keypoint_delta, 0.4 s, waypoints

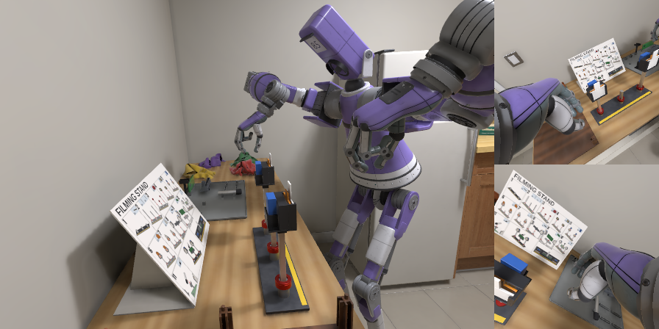R -2 193 964, -2 100 2, -100 -2 -2, 29, tips 15 25 124, 24 69 125, 6 69 125, -10 40 66. L 203 124 443, 2 97 26, 100 0 -6, 13, tips 15 -33 124, 24 -60 126, 6 -61 125, -10 -40 66. Base. Camera 1283, -2 25 97, 100 6 0

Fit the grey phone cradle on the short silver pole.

R422563636507500499498501498t500500500i500500500m500499501r500500500 L500500500496499501505499500i500499500r500500500 B500500500
